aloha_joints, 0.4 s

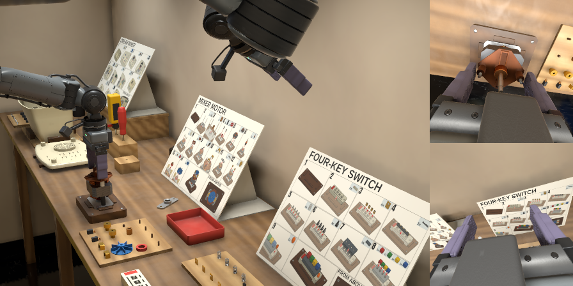R joints 28 62 -46 132 -56 -71 136, 471 -280 477, 74 -16 -65, -28 -95 -9, 94. L joints -5 9 13 79 -34 -72 6, 367 349 130, 1 -1 -100, -25 -97 0, 84. Torso joints 755. Base. Camera -417 -1061 720, 63 72 -31, 75 -66 0
[-0.090, 0.151, 0.223, 1.370, -0.599, -1.260, 0.113, 0.89, 0.491, 1.074, -0.805, 2.310, -0.969, -1.244, 2.375, 1.00, 0.755, 0.000, 0.000, 0.000]

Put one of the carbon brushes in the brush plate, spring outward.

[-0.111, 0.045, 0.358, 1.562, -0.723, -1.437, 0.115, 0.89, 0.491, 1.075, -0.805, 2.310, -0.969, -1.244, 2.375, 1.00, 0.755, 0.000, 0.000, 0.000]
